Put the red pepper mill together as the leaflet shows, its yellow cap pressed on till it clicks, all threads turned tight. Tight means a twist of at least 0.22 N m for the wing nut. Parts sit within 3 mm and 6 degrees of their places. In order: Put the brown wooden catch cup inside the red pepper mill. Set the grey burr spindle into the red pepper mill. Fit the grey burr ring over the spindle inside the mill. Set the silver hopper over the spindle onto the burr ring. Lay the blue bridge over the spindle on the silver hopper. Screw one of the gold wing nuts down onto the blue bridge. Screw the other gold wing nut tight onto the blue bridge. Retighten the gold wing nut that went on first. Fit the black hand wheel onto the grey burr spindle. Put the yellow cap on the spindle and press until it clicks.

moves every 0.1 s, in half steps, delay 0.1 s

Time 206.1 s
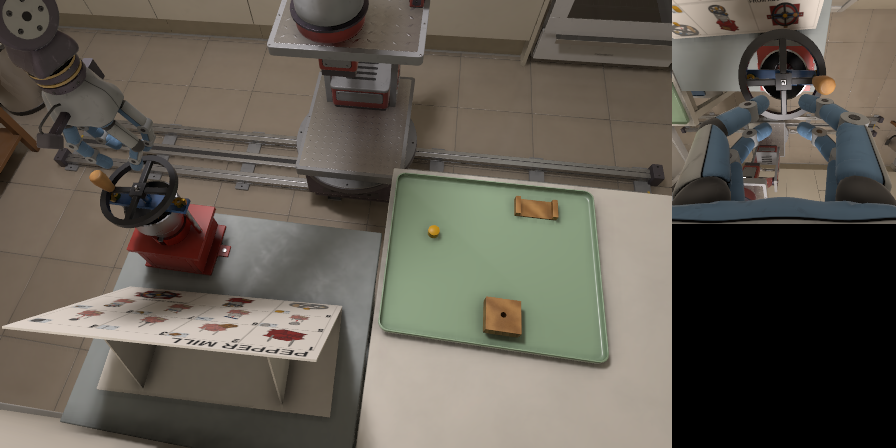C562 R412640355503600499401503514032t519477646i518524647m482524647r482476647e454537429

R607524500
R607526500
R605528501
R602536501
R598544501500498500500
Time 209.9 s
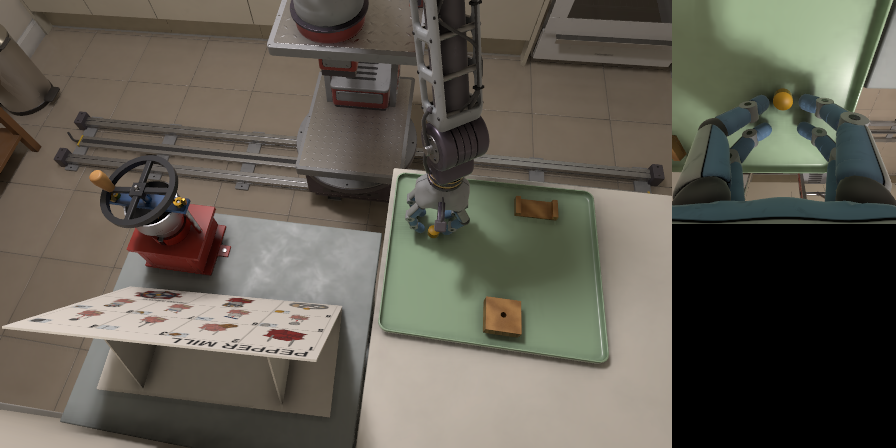C562 R531705356499600500401500513032t519477646i518524647m482524647r482476647e513560400

R500504500
hold
Rt500503500i500497500m500497500r500503500
Rt500504500i500493500m500495500r500505500
Rt500504500i500495500
Rt500504500i500495500m500495500r500505500
Rt500504500i500495500m500495500r500505500
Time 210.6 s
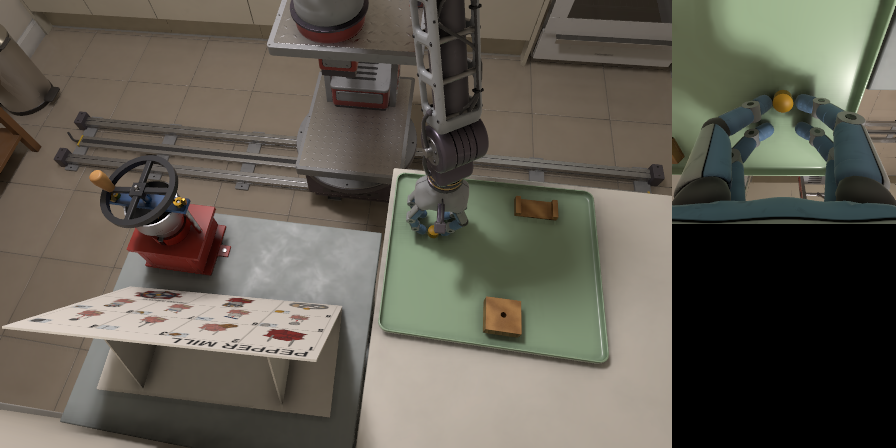C562 R531706356500600500401500513023t519481646i518519647m482520646r482480646e513561400

Rt500504500r500505500
Rt500505498i500491497m500492497r500508497
Rt500516492i500475488m500477489r500523489
R500502500502500499500t500525487i500463479m500467480r500533480
Rt500521490i500470484m500478488r500521488
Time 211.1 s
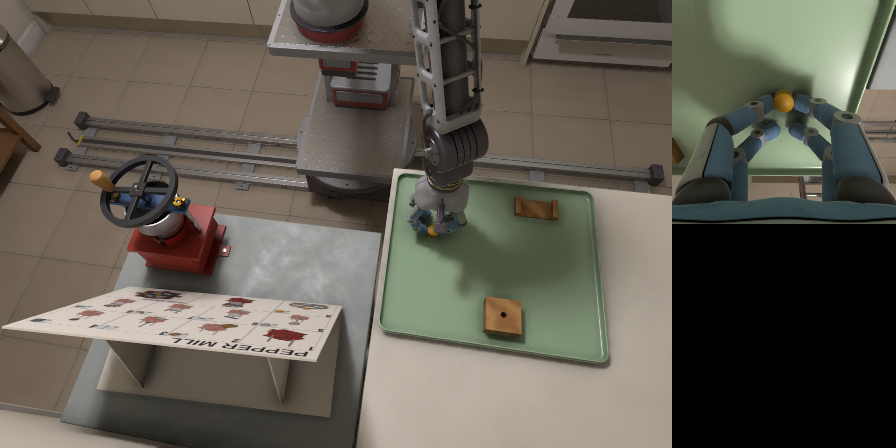C562 R531706356499600500401499513017t519484646i518516646m482509643r482491643e513561400

Rt500515495i500478491m500490496r500510496
Rt500509497i500487496m500498500r500502500
hold
R500496500t500508497i500488496m500498500r500501500
R500490500i500489496m500499500r500501500
